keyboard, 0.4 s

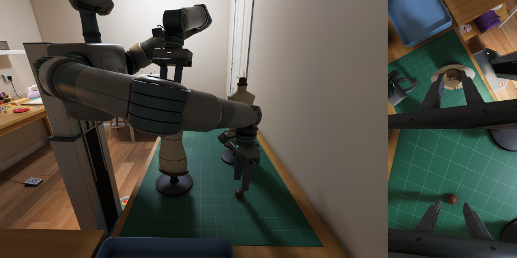R 166 460 566, 0 100 0, -21 1 98, 54. L -91 167 646, -12 95 -28, -93 -1 38, 39. Base. Camera 528, -1 40 92, 100 2 0

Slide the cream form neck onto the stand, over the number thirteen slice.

L> d1 z25
